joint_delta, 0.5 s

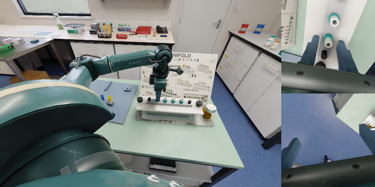R joints 151 25 -119 87 -38 97 -130, 397 -126 442, 0 0 -100, 0 100 0, 110. L joints 67 63 -62 106 -98 99 -8, 441 322 133, 0 0 -100, -74 -67 0, 34. Torso joints 474. Base. Head 47 40. Camera 87 63 512, 52 56 -64, 74 -68 0

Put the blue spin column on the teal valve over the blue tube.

R501500500500501500501500 L516522515510524524486500 B500500500 E499500
